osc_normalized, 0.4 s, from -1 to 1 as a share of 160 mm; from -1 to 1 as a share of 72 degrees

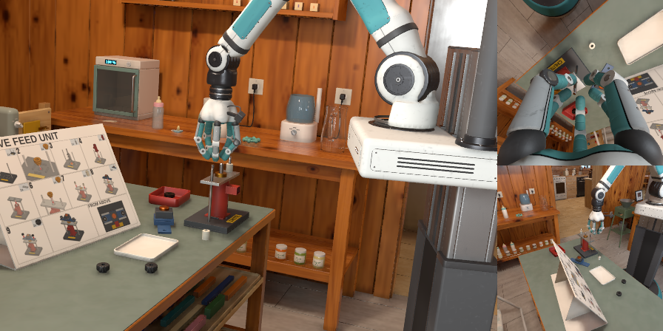R 493 -223 222, 0 -1 -100, 96 -27 0, 30, tips 0 -23 146, 22 -7 147, 14 19 147, -14 19 147, -22 -7 146. Camera 312 1421 565, 6 -97 -22, -99 -7 8

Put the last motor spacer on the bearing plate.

[0.036, 0.251, -0.525, 0.000, 0.000, 0.000, 0.61, 0.000, 0.000, 0.000, 0.000, 0.000, 0.000, 0.000, 0.000, 0.000, 0.000, 0.000, 0.000, 0.000, 0.000, 0.000]
